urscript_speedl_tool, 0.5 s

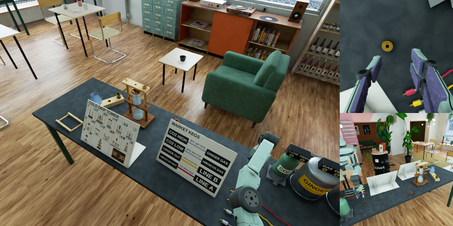R 539 968 579, 0 100 -1, 52 -1 -85, 50. Base. Camera 1073, 3 69 72, 100 -5 0

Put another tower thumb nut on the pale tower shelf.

speedl(in_tool([0.010, -0.036, 0.088, 0.00, 0.00, -0.65]), a=5)
rq_move(149)
set_base([0.000, 0.000, 0.000])
